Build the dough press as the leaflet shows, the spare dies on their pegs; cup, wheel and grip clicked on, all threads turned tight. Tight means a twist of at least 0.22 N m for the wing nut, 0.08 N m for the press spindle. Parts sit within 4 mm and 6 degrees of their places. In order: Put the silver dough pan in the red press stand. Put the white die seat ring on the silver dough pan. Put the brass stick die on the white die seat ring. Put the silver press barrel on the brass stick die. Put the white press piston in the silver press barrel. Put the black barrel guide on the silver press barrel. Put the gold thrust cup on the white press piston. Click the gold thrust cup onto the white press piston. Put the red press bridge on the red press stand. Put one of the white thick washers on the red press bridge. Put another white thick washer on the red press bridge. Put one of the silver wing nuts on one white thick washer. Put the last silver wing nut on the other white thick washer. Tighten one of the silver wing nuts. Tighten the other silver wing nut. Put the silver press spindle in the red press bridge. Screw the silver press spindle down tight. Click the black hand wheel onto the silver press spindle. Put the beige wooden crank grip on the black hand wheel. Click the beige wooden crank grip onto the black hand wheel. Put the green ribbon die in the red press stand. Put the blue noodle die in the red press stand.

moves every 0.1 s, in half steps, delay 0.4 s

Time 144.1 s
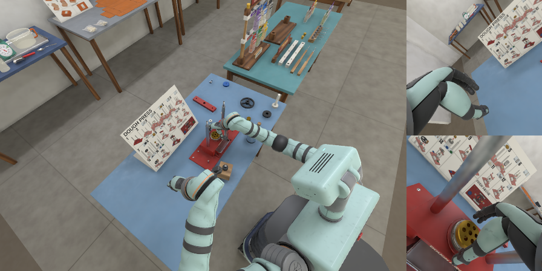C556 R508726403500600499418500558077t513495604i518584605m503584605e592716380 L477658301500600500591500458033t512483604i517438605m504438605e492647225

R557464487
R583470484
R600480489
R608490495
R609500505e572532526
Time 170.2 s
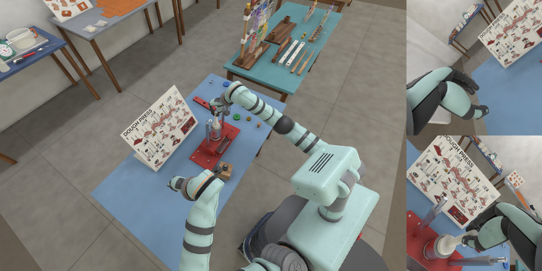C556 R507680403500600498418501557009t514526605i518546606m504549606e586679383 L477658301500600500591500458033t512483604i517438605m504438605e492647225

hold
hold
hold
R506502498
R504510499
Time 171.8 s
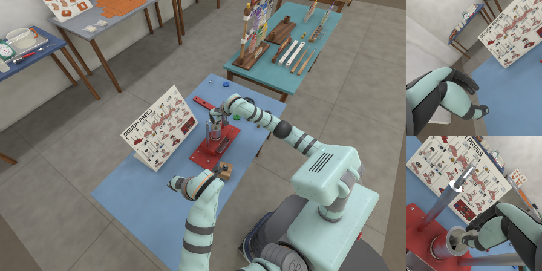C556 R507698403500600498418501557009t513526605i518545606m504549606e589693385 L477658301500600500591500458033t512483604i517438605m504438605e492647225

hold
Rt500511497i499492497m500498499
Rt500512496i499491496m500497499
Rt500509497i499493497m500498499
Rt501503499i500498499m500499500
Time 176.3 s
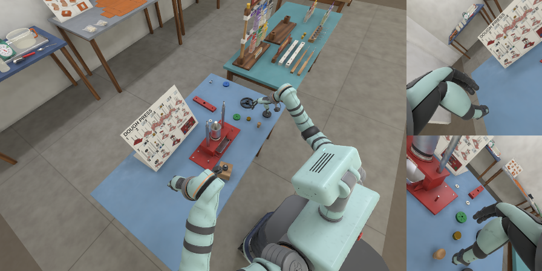C556 R575715436499600498418500557074t513496604i518583606m504583606e639721396 L477658302500600500591500458033t512483604i517438605m504438605e492647225

R546542537
R531528523
R517512511
R507502502
hold
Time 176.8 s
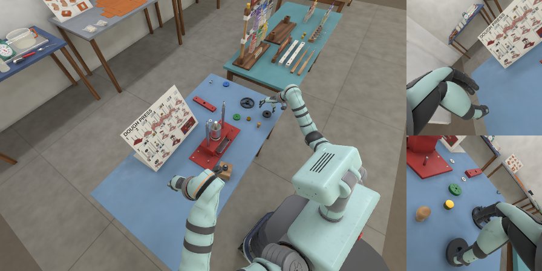C556 R592732453500600499418500557074t513496604i518583606m504583606e645728392 L477657302500600500591500458033t512483604i517438605m504438605e492647225

hold
hold
hold
R499496498
R497496497
hold
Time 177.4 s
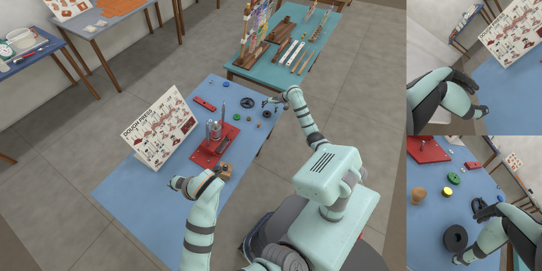C556 R596736457500600500418500557074t513496604i518583606m504583606e647729391 L477657302500600500591500458033t512483604i517438605m504438605e492647225

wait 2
R499522498t500507501i500496500m500496500
R499548498
R499546498i500496500m500496500
R500534500t500504500i500496500m500496500
R501522497501502502500i500496500m500496500
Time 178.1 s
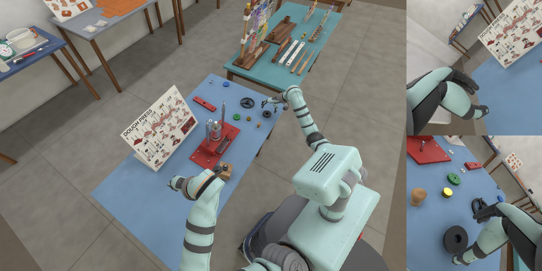C556 R596736457500600500418500557074t513496604i518583606m504583606e647729391 L477657302500600500591500458033t512483604i517438605m504438605e492647225

R501512497t500503500i500496500m500496500
R501504497500500500500t500503500i500496500m500495500
Rt500503500i500496500m500495500
Ri500496500m500495500
Rt499500500i500496500m500498500
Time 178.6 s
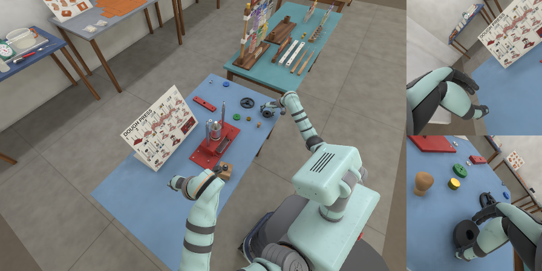C556 R595748457500600500418500558060t513504605i517576606m504577606e647734387 L477657302500600500591500458033t512483604i517438605m504438605e492647225

Rt499498500i500496500m500500499
Rt500506500i500498500m500498499
Rt501519498i500491499m500494499
Rt502531495i500484498m500490499
Rt502530494i500482497m500489498
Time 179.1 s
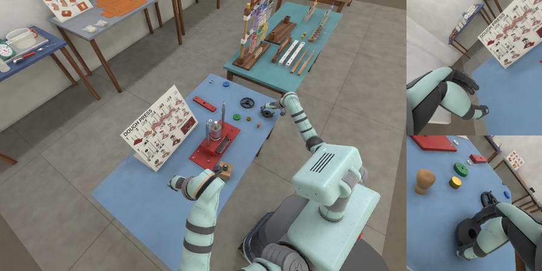C556 R595749457500600500418500558054t513505605i517571606m504572606e647735387 L477657302500600500591500458033t512483604i517438605m504438605e492647225

Rt502531493i499480496m500486497
R502494499i499479496
R502484499
R499474496
R494464487e490494508
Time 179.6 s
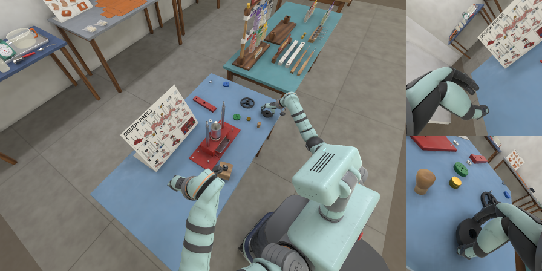C556 R595749457500600500418500558049t513509605i518569605m503571605e647735387 L477657302500600500591500458033t512483604i517438605m504438605e492647225

R486456477e487494506
R471446459e489494506
R460438439e489492506
R453436429e486490509
R450434426e483484512
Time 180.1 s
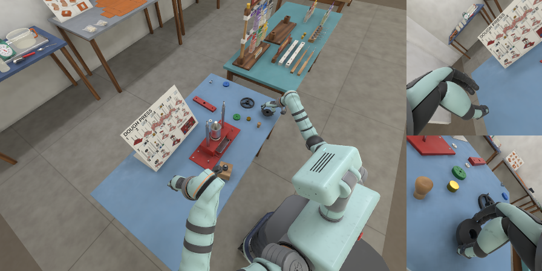C556 R595744456500600500418500558048t513509605i518569605m503570605e647734388 L477657302500600500591500458033t512483604i517438605m504438605e492647225

R448436427e480478515
R446436428e475470521
R441436427e472462524
R440438428e466454524
R439436432e458448525
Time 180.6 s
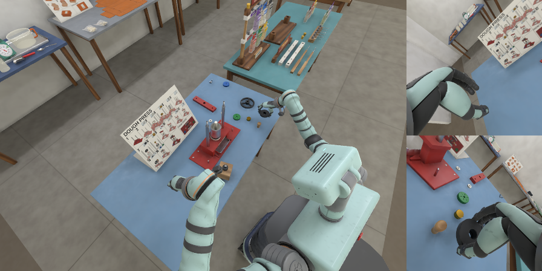C556 R583728440500600501418500558048t513509605i518569605m503570605e644731390 L477657302500600500591500458033t512483604i517438605m504438605e492647225

R436436435e451444523
R433438438e441442518
R428438442t503531493e432440510
R423438446e423442505
R420440451e416444495
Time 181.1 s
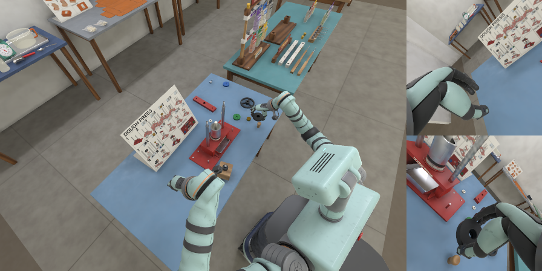C556 R567712421500600500418500558048t513509605i518569605m503570605e637720397 L477657302500600500591500458033t512483604i517438605m504438605e492647225

R415444461e410450484
R409446468e406454473
R405452475e402460461
R402458485
R401474495
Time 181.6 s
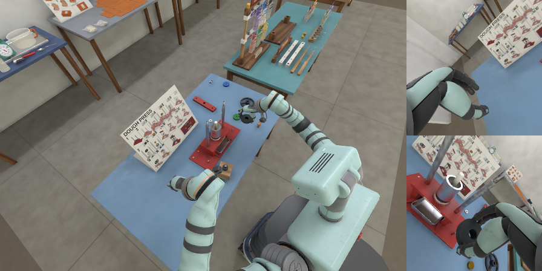C556 R546696406500600500418500558048t513509605i518569605m503570605e618702399 L477658302500600500591500458033t512483604i517438605m504438605e492647225

R408488502
R432510506
R458526508501500504500
R481528506
R497522503
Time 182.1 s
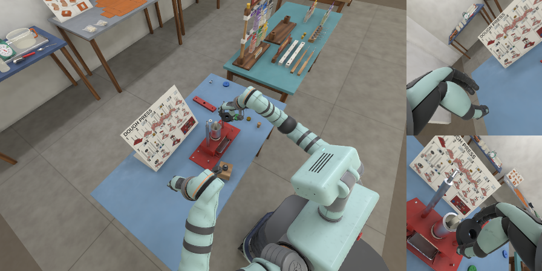C556 R518685401501600499418501558048t513509605i518569605m503570605e593689389 L477658301500600500591500458033t512483604i517438605m504438605e492647225

R504510501
R504502499
hold
R504498499
hold
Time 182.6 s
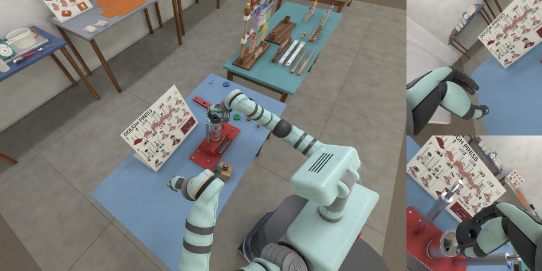C556 R507691403500600500418500558048t513509605i518569605m503570605e587689384 L477658302500600500591500458033t512483604i517438605m504438605e492647225

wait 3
R506496500
R508496499
hold
hold
R504498499
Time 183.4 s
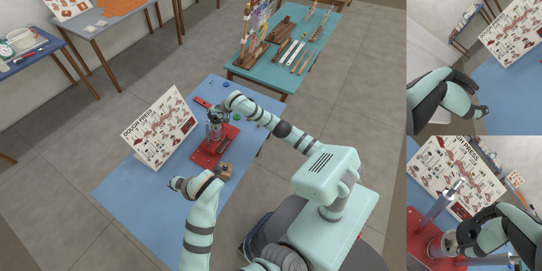C556 R507691403499600500418500558048t513509605i518569605m503570605e587690384 L477658301500600500591500458033t512483604i517438605m504438605e492647225

Ri498480496m502487497
R504498499
R502502499501500497500
R502504499
R503504497
R504504499
R504504499
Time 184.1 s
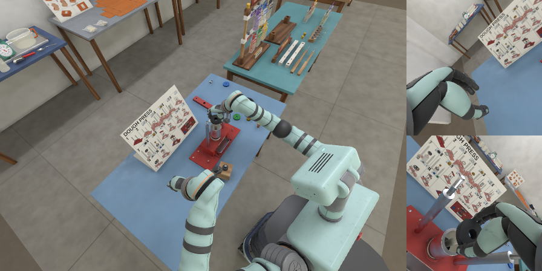C556 R508692403499600500418500558048t513508605i517569605m504570605e588690384 L477658301500600500591500458033t512483604i517438605m504438605e492647225

R506504498
R504504499
R504508501
R504512501
R504514499
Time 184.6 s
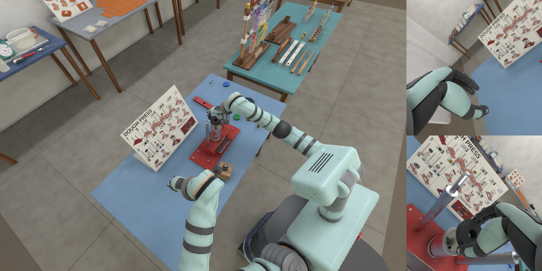C556 R507694403501600500418500558048t514508605i517569605m504570605e588691384 L477658301500600500591500458033t512483604i517438605m504438605e492647225

R504516499
R504516499
R504514499
R504512499
R504506499
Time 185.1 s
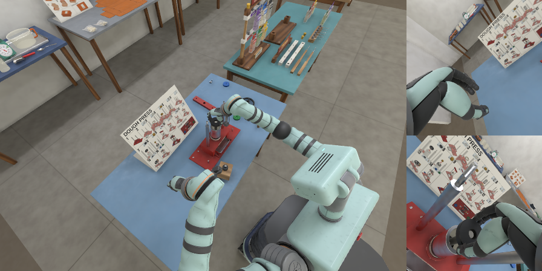C556 R507697403501600500418500558048t514508605i517569605m504570605e588694385 L477658301500600500591500458033t512483604i517438605m504438605e492647225

R504500499
hold
hold
R504498499499500503500
R504498499497500503500
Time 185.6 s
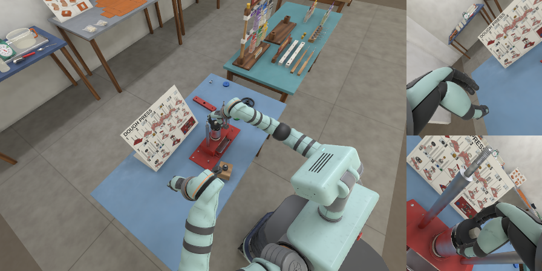C556 R507702403501600500418500558048t514508605i517569605m504570605e589697385 L477658301500600500591500458033t512483604i517438605m504438605e492647225

R504498499497500503500
R504500499497500503500
R504502501
R504502501
R504502499
R502504499
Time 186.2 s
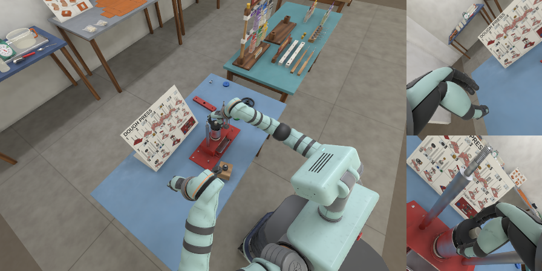C556 R507702403499600499418500558048t514508605i517569605m504570605e590698385 L477658301500600500591500458033t512483604i517438605m504438605e492647225

R502504499
R504504499
R504502499
R504500499
hold
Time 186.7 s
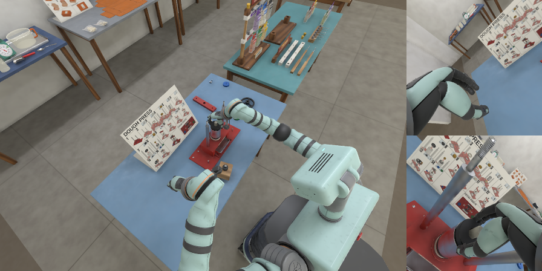C556 R507704403498600498418500558048t514508605i517569605m504570605e590699385 L477658301500600500591500458033t512483604i517438605m504438605e492647225

hold
Rt501516498i499490499m500493499
Rt500501500i500500501m500499500
Rt500499500i500501500m500501500
Rt500499500i500502500m500502500
Rt500499500i500502500m500502500
Rt500498500i500503500m500503500
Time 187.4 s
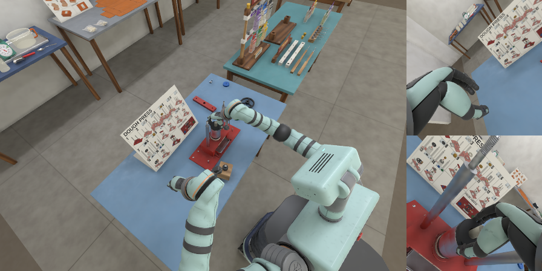C556 R507705403498600498418500558049t514508605i517569605m504570605e591700385 L477658301500600500591500458033t512483604i517438605m504438605e492647225

R504496499t500492499i500508499m500508500
Rt499491499i500508499m500509500
Rt499494500i500506500m500505500
Rt499498500
Rt500501500
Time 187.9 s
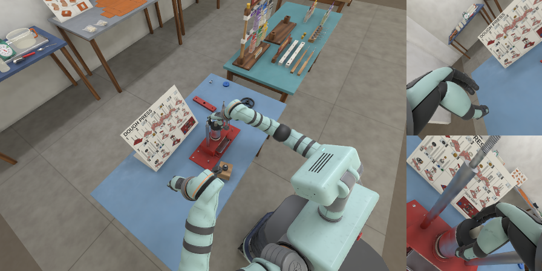C556 R507705403498600498418500558056t513504605i518573606m504574605e591700385 L477658301500600500591500458033t512483604i517438605m504438605e492647225

Rt500501500
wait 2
R504490499
R504480499
R504464499
R504446501
R508442497
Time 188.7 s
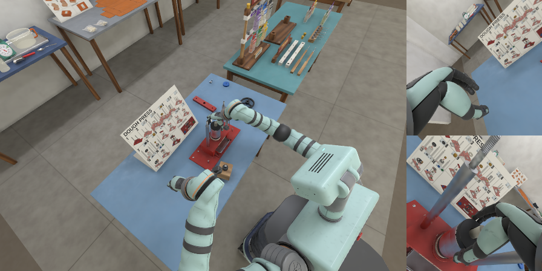C556 R507705403498600498418500558070t512498604i518580605m503580605e591700385 L477658301500600500591500458033t512483604i517438605m504438605e492647225

R513448494
R532458489500502500500
R560470484
R582486487500504500500
R597504494499506498500
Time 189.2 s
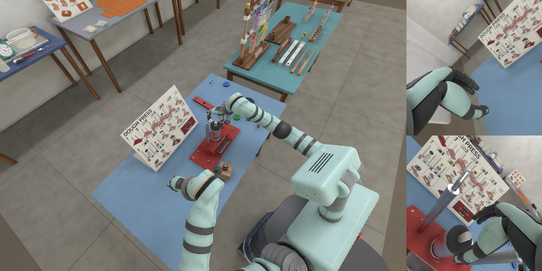C556 R508693402498600498418500558070t512498604i518580605m503580605e589693385 L477658301500600500591500458033t512483604i517438605m504438605e492647225

R599520511499506498500
R592536528499508498500
R582546542499508498500e570550521
R571552554499508498500e560558509
R563558561499508498500e554558503
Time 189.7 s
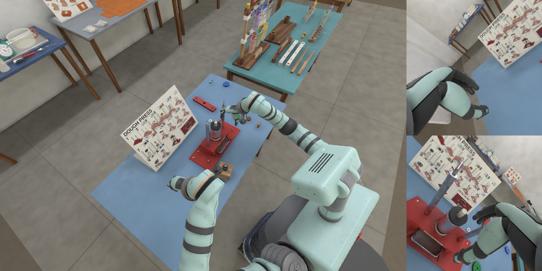C556 R527690400498600499420499560069t512498604i518580605m503580605e598696392 L477657301500600500591500458033t512483604i517438605m504438605e492647225

R553560564499508498500e545556495
R548558568501508497500e539550491
R545560569501508497500e534546488
R541560571501508497500
R537560572502508499500
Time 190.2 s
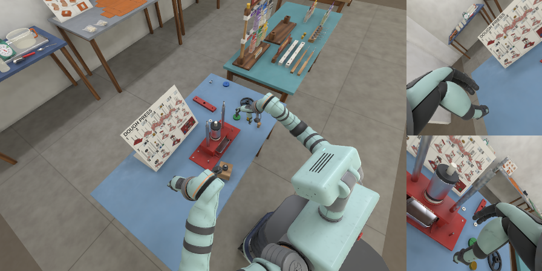C556 R547705414498600499425499566069t512498604i518580605m503580605e618709397 L477658301500600500591500458033t512483604i517438605m504438605e492647225

R535560571502508499500
R532560569502508499500
R529556562502508499500
R526548550502508499500
R519536536502506499500
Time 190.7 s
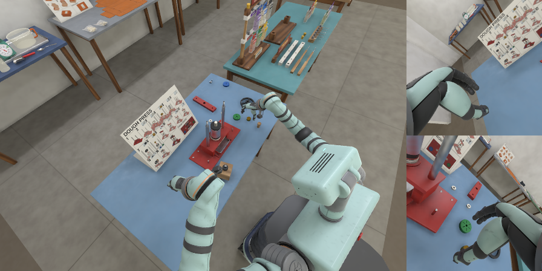C556 R558722434499600499430500572069t512498604i518580605m503580605e629721395 L477657302500600500591500458033t512483604i517438605m504438605e492647225

R508522518502504499500
R504510505
R502502499
hold
hold
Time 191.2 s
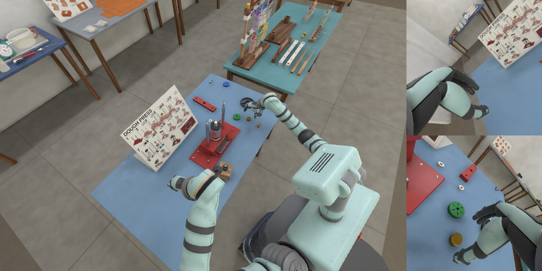C556 R565736448500600499435501576069t512498604i518580605m503580605e634725394 L477657302500600500591500458033t512483604i517438605m504438605e492647225

hold
hold
R499496498501502502500
R497496499
R499496498500500500500
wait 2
R501508497t500504500i500498500m500497500
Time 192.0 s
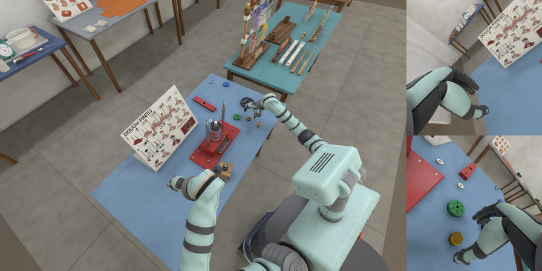C556 R565737449500600500436500577069t512498604i518580605m503580605e634726393 L477657302500600500591500458033t512483604i517438605m504438605e492647225

R501518497t500507500i500495500m500495500
R502520499m500495500
R502518499t500506500i500495500m500495500
R501516497t500506500i500495500m500495500
R503516497t500506500i500495500m500495500
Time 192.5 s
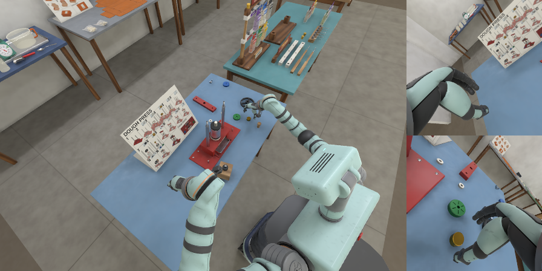C556 R564739449500600500436500577067t513500604i518579605m503579605e634726393 L477657302500600500591500458033t512483604i517438605m504438605e492647225

R504514499t500506500i500495500m500495500
R502510499t500505500i500495500m500495500
R499510498t500504500i500495500m500495500
R501508497t500504500i500495500m500495500
R501506497t500504500i500495500m500495500
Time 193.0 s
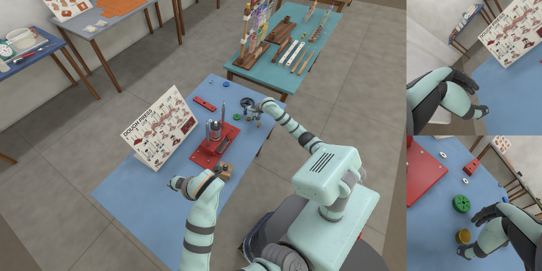C556 R564745449500600500436500577049t513509604i517571605m504571605e635729391 L477657302500600500591500458033t512483604i517438605m504438605e492647225

R502506499i500495500m500495500
R502504499t500503500i500495500m500495500
R501502497t500503500i500495500m500495500
Rt500504500i500495500m500495500
R501498497i500495500m500495500
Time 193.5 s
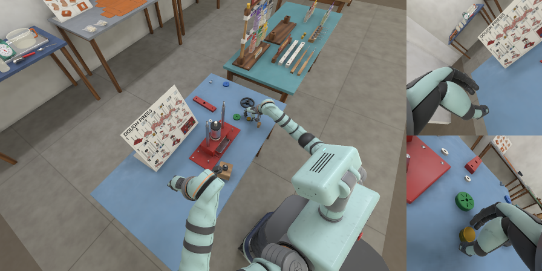C556 R564748449500600500436500577036t513515604i517563605m504564605e636730391 L477657302500600500591500458033t512483604i517438605m504438605e492647225

Rt500504500i500494500m500495500
Rt500504500i500496500m500495500
Rt500501500i500498500m499500500
Rt501507498i500496498m500499499
Rt501513497i500493497m500498498
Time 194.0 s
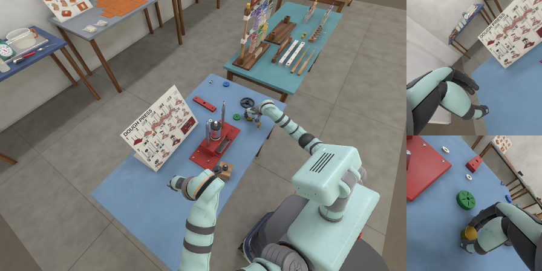C556 R564749449500600500436500577025t513519604i517557606m504556605e636731390 L477657302500600500591500458033t512483604i517438605m504438605e492647225

Rt501514496i500492497m500497498
Rt501513497i500491498m500496499
hold
hold
hold
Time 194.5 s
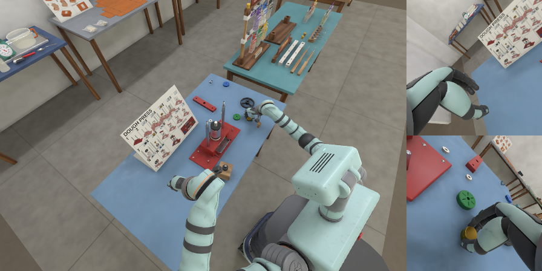C556 R564749449500600500436500577022t513520604i518555605m503555605e636731390 L477657302500600500591500458033t512483604i517438605m504438605e492647225

R502484499
R501472497
R494460487500498500500
R486448477500496500500
R476436460500494500500
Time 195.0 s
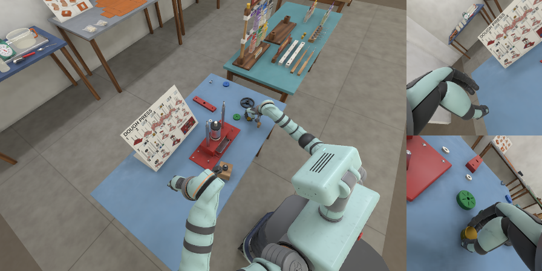C556 R564749449500600500436500577021t512521604i518555606m503555605e636731390 L477657302500600500591500458033t512483604i517438605m504438605e492647225

R467426441500494500500
R462420433500494500500e457484504
R462420431500494500500
R461420429498494501500
R461418429498494501500
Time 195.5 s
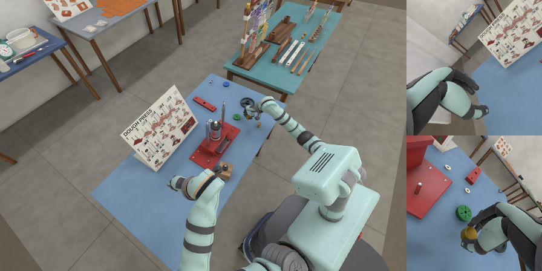C556 R560736442500600500433500574021t512521604i518555606m503555605e633727392 L477657302500600500591500458033t512483604i517438605m504438605e492647225

R459418429500494500500
R457420430500494500500
R456420433498492501500
R452422434498492501500
R443426439500492500500e446428497
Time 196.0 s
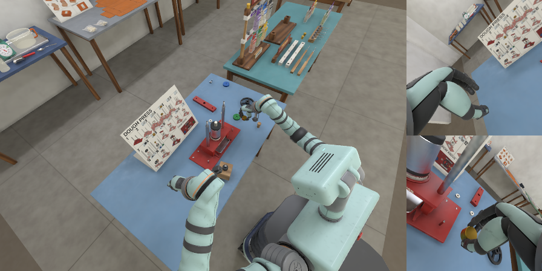C556 R549715423500600500429500571021t512521604i518555606m503555605e622720394 L477657302500600500591500458033t512483604i517438605m504438605e492647225

R433432447500490500500e439430487
R420444457498490501500t503513497i499490497e424446469
R409460474499490503500
R410482490501490502500
R423500503501492502500
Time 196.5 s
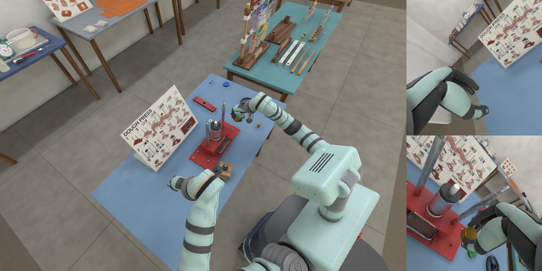C556 R534694406500600501424500565021t512521604i518555606m503555605e607702395 L477657302500600500591500458033t512483604i517438605m504438605e492647225

R448508509501494502500
R472510510501494504500
R489512506
R501514502501500502500
R504510501
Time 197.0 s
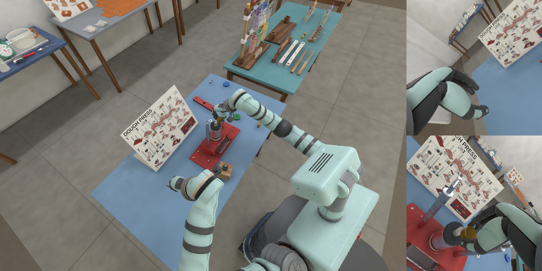C556 R510688402501600499419501559021t513521604i518555605m503554605e588690385 L476658301500600500591500458033t512483604i517438605m504438605e492647225

hold
R504500499
Rt501513497
hold
hold
